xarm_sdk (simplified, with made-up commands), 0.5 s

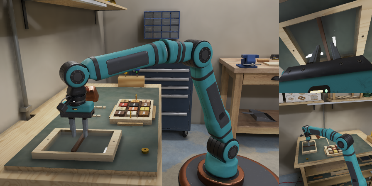R 721 444 69, 0 0 -100, 100 -2 0, 32. Base. Camera 443 1218 466, 7 -95 -29, -100 -7 -1
arm.set_servo_cartesian([720.8, 444.0, 68.8, 180.0, 0.2, 89.1])
arm.set_gripper_position(251)
base.move(0.0, 0.0, 0.0)

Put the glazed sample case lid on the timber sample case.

arm.set_servo_cartesian([720.5, 444.0, 50.5, 180.0, 0.2, 89.2])
